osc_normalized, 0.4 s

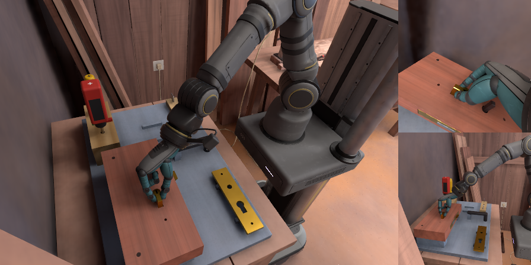R 527 155 967, 4 40 -92, 100 -3 3, 0, tips 13 30 104, 13 48 106, 5 38 53. Base. Camera 590 432 1420, -33 -64 -69, -92 40 7

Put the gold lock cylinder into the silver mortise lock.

[-0.003, -0.002, -0.017, 0.000, 0.000, 0.000, 1.00, 0.000, 0.000, 0.000, 0.000, 0.000, 0.000, 0.000, 0.000, 0.000, 0.000, 0.000, 0.000]
